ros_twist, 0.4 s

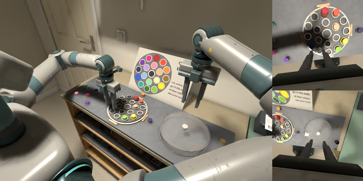R 560 -270 248, 0 0 -100, 0 -100 0, 44. L 482 127 81, 0 0 -100, 0 -100 0, 40. Base. Camera 54 -364 664, 64 47 -61, 58 -81 -1

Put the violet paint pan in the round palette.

right_twist: {linear: {x: 0.000, y: 0.001, z: 0.000}, angular: {x: 0.00, y: 0.00, z: 0.00}}
right_gripper: {position: 0.044}
left_twist: {linear: {x: -0.041, y: 0.218, z: -0.001}, angular: {x: 0.00, y: 0.00, z: 0.00}}
left_gripper: {position: 0.040}
cmd_vel: {linear: {x: 0.000, y: 0.000}, angular: {z: 0.000}}
